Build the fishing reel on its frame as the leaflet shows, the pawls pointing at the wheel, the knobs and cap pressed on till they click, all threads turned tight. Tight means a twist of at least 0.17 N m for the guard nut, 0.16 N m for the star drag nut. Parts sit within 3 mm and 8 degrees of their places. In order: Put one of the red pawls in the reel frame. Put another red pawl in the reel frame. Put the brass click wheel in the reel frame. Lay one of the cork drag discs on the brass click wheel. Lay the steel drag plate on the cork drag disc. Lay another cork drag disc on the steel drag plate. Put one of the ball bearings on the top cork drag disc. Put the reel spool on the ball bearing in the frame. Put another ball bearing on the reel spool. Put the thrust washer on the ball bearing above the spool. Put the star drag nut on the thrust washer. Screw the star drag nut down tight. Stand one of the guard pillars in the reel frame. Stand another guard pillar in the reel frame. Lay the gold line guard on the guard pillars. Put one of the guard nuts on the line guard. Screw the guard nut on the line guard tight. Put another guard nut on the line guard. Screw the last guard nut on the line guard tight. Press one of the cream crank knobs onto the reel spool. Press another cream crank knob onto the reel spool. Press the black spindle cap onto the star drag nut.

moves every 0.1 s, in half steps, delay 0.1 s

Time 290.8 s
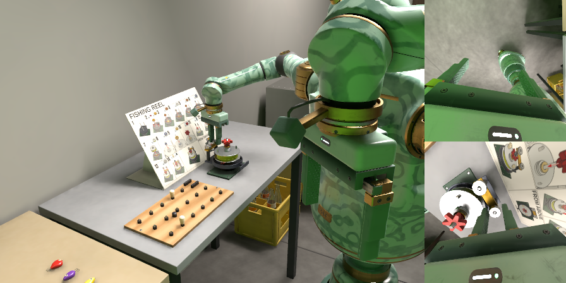C522 R496641594500600500430500571030e565565592 L532567343501600500472500596110e604509340

R502500501500538500500e504508500
R502500501500580500500
R499500502500600500500
R499500502500604500500e506510501
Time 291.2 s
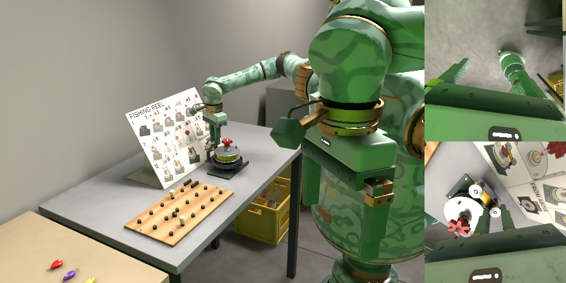C522 R496641594501600500457500590023e566565592 L532567343501600500472500596110e604510340

R499500502500606500500
R500500500500604500500
R500500500500604500500e506514499 Le501500498
R500502500500604500500
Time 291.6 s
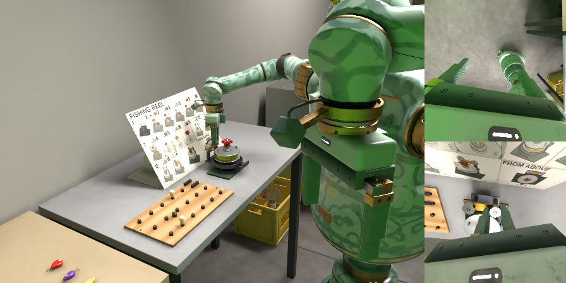C522 R496641594500600500531500595023e566567592 L532567343501600500472500596110e604509340

R500502500500604500500
R500502500500604500500e508514498
R500502500500604500500
R500502500500602500500
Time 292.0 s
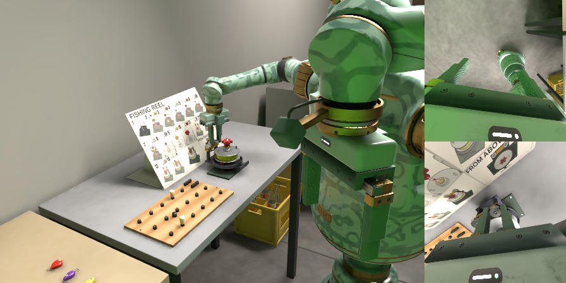C522 R496641594500600500588500547023e567570592 L532567343501600500472500596110e604510340

R500502500500602500500e504516498
R498502499500604500500
R498502499500604500500
R498502499500602500500e502522497
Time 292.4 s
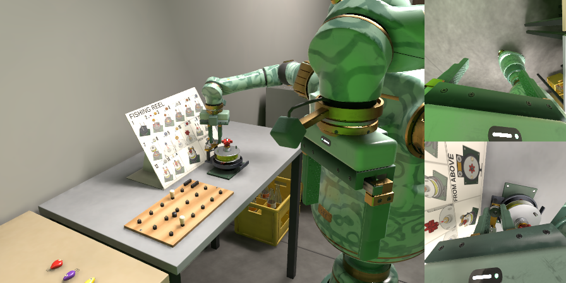C522 R497641594500600500597500474023e568573592 L533566343501600500472500596110e604509340

R498502499500602500500
R498502499499604502500
R498502499499604502500
R498502499499602502500e503524495
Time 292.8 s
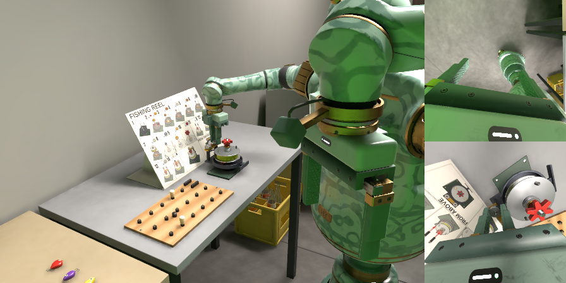C522 R497641594500600500552500415023e568576591 L533567343501600500472500596110e604510340

R498502499499602502500
R498504499499596502500
R498504499500562500500e498518496
hold
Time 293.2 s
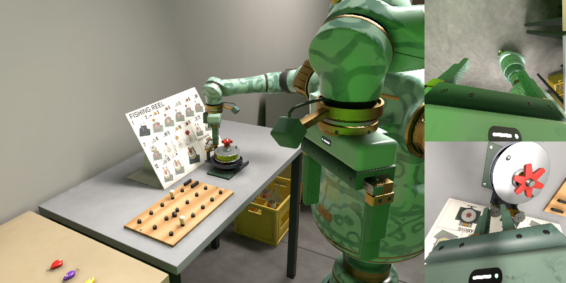C522 R497641594500600500485500401023e569580590 L533567343501600500472500596110e604509340

hold
hold
R497502501499458502510
R497502501499414502506
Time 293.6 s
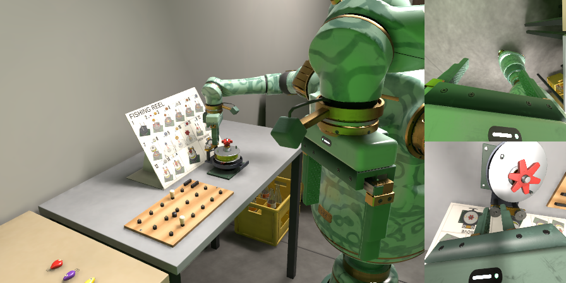C522 R497641594500600500483500401023e569582590 L533567343501600500472500596110e604510340

R497502501500396500500e500478504
R500500500500396500500
R502498501500396500500e498484503
R500498500500396500500
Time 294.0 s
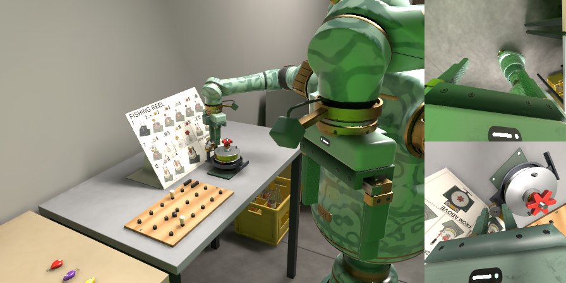C522 R496642594500600500555500416029e568577591 L532567343501600500472500596110e604509340

R498500499502396501500
R500500500502396501500e501482503
R502498501500396500500
R502498501500396500500e499486502
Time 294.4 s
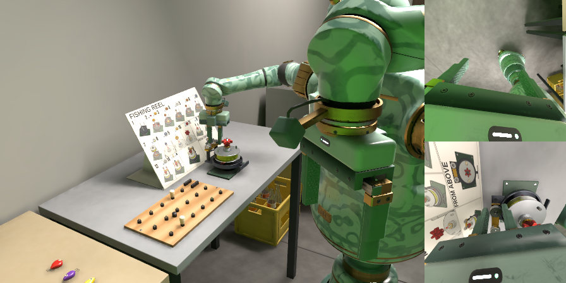C522 R496642594500600500597500477029e568573592 L532567343501600500472500596110e604510340

R500500500500398500500
R500500500500398500500e497492501
R500498500500396500500
R502498501500396500500
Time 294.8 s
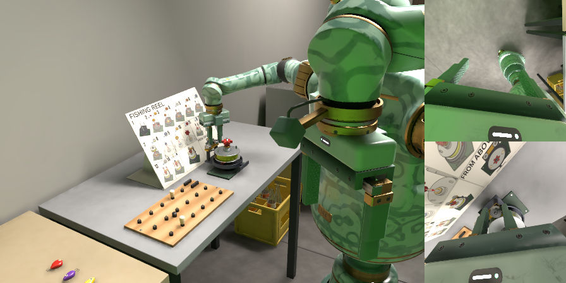C522 R496642594500600500587500550029e567570592 L532567343501600500472500596110e604509340

R502500501502396501500e499486502
R500500500502396501500
R500498500500398500500e499492502
R500498500500398500500
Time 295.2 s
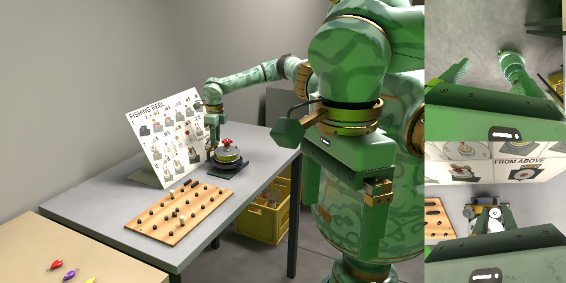C522 R496642594500600500528500596029e567567592 L532567343501600500472500596110e604510340

R500498500500396500500e497494501
R500500500500396500500
R500500500500396500500
R502500501500404500500e498494499
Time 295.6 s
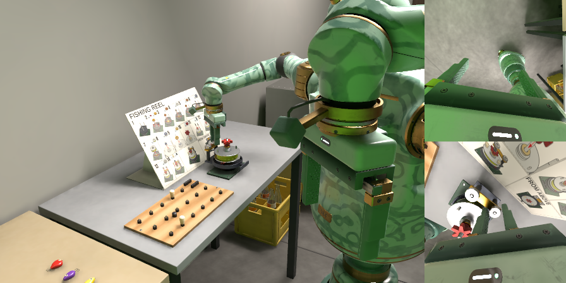C522 R496642594500600500455500589029e566566592 L532566343501600500472500596110e604509340

R501498498500438500500
R501498498500484500482
R502500501500538500500
R501500503500580500500
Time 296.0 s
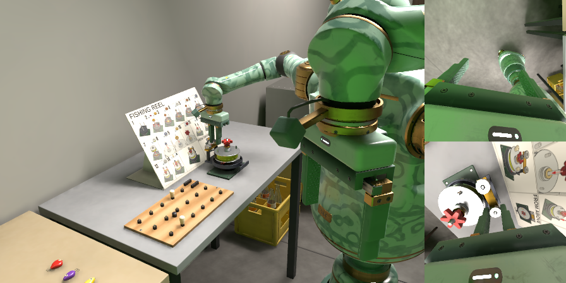C522 R496641594500600500429500570023e566565592 L532567343501600500472500596110e604510340

R501500503500602500500e502510501
R499500502500606500500
R499500502500604500500e502512501
R500500500500602500500
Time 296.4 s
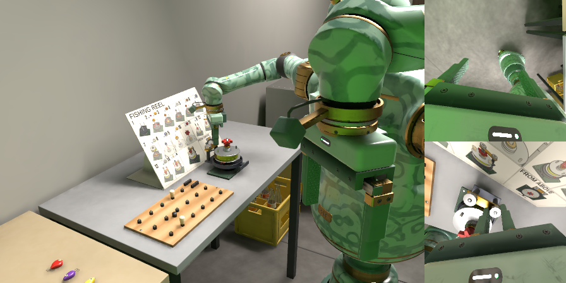C522 R496641594500600500493500600023e566566592 L532567343501600500472500596110e604509340

R500500500500604500500e506514499 Le498500499
R500502500500604500500
R500502500500604500500
R500502500500604500500e508514498
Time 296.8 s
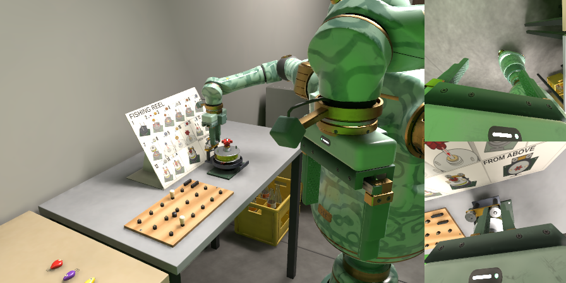C522 R496641594500600500563500577023e567568592 L532566343501600500472500596110e604510340

R500502500499604502500
R500502500499602502500
R500502500500602500500e504516498
R498502499500604500500
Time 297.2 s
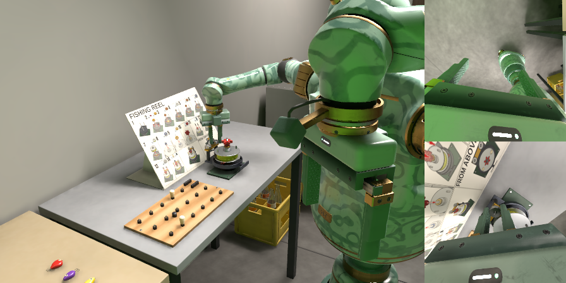C522 R496641594500600500599500513023e567571592 L533567343501600500472500596110e604510340

R498502499499604502500
R498502499499604502500e504516498
R498502499499602502500
R498502499499604502500e502522497
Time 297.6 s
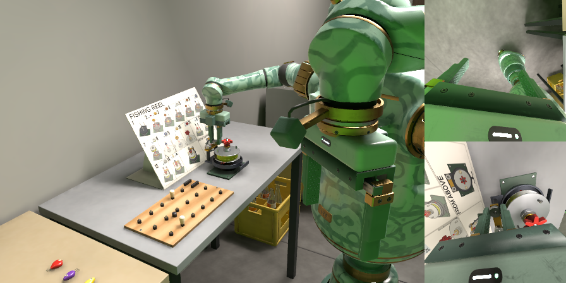C522 R497641594500600500581500441023e568574592 L533567343501600500472500596110e604510340

R498502499499606502500
R498502499498606499500e503524495
R500502500498604499500
R500502500500596500500
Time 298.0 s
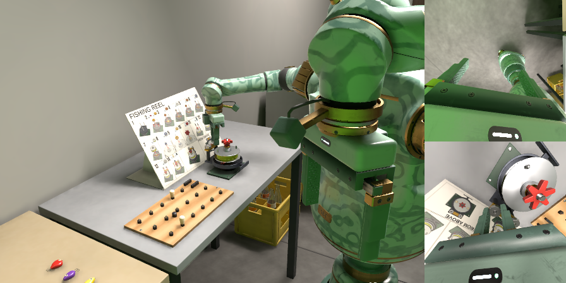C522 R496641594500600500519500402024e568578591 L532566343501600500472500596110e604510340

R503502499500564500500e500518496
hold
R501502498
hold
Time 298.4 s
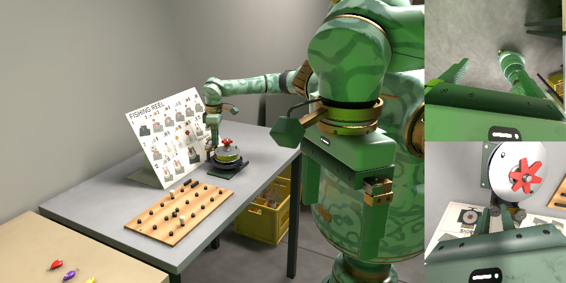C522 R496642594500600501482501402024e569581590 L532567343501600500472500596110e604510340

R501502498500502500510
R501502498500500500506
hold
hold
hold
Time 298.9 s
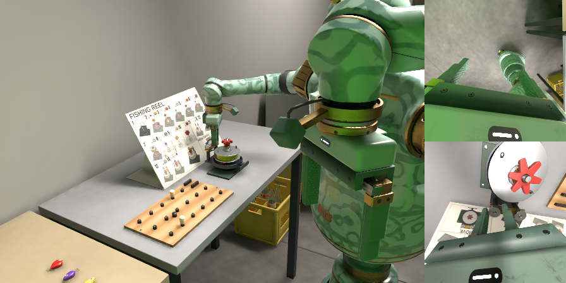C522 R496642594500600500482500402030e569582590 L532567343501600500472500596110e604510340

hold
R502482501
R499464497
R485456474500490500500
R471460447500480500495
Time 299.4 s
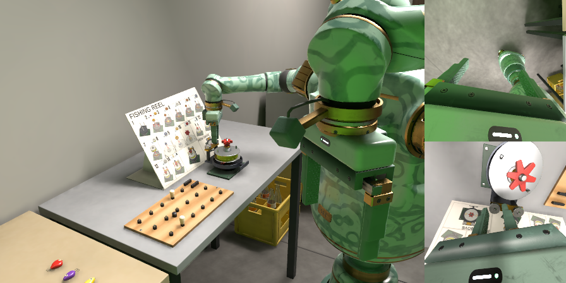C522 R496637594500600500483500402030e569580590 L532566343501600500472500596110e604510340

R461482427500470500500
R454504413498466499500
R452516410498464499500
R451518411499464502500
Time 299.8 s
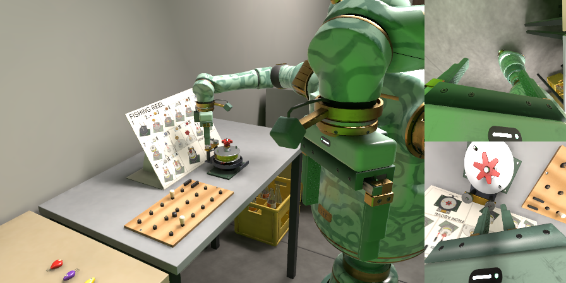C522 R487635578501600500505500400025e560575591 L532567343501600500472500596110e604510340

R451518411499464502500e420448489
R452518410499464502500
R451518407500464500500e411456469
R450518409499464502500e413474463 Le501504503
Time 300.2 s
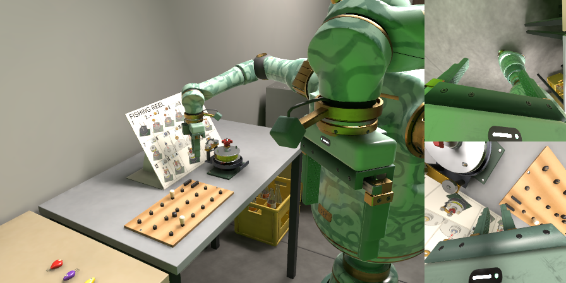C522 R478639559500600501530501405025e543565588 L532567343501600500472500596110e604509340

R450518409497464501500e417490456 Le501500503
R450518409497464501500e420498451
R450520409499464502500
R452520410499464502500
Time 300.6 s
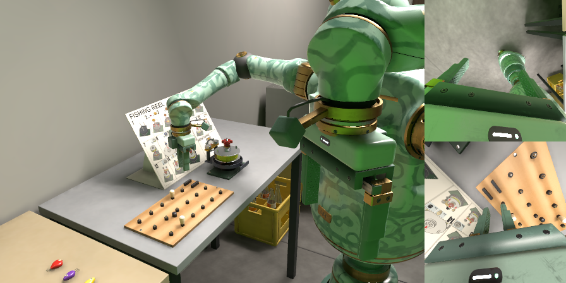C522 R467643540501600500554500416025e525562579 L532566343501600500472500596110e604510341

R458524420499468502500
R464526433499474502500
R479528461499484502500
R494524487
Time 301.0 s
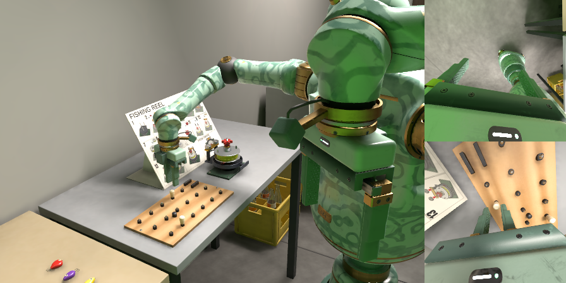C522 R459648524500600500571500429025e511563567 L532567343501600500472500596110e604510340

R500516500
R499504502
hold
hold
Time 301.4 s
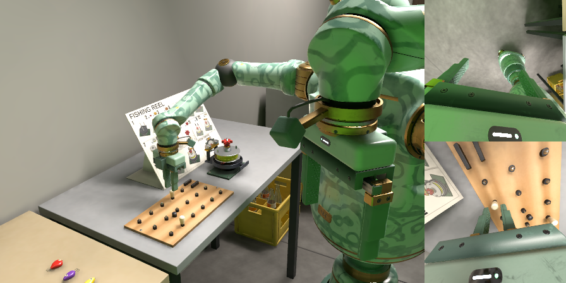C522 R459651523500600500572500430025e509565565 L532567343501600500472500596110e604510340

hold
R501508503
R501518503498502499500
R500522500
R500520500500500500500
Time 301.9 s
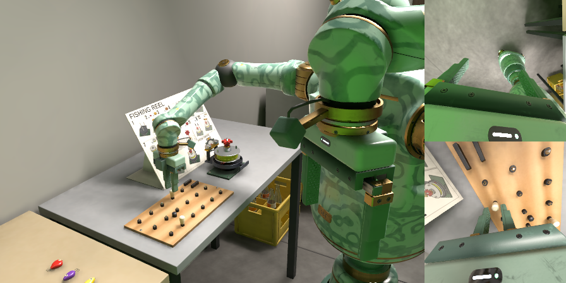C522 R459653523500600499571499430025e509566565 L532567343501600500472500596110e604510340

R500516500
R500512500
hold
hold
